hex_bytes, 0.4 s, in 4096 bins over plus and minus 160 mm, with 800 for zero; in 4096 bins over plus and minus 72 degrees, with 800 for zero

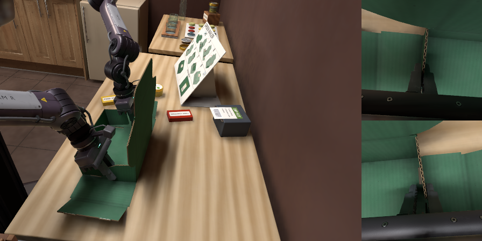R -140 579 484, 49 87 -5, -10 0 -99, 16. L -109 571 726, 28 96 -3, -10 0 -100, 2. Base. Camera 608, 6 60 80, 99 -11 0

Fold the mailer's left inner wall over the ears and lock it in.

86780889F7FE8077F7FFF8008047FB800800800FF8800800800
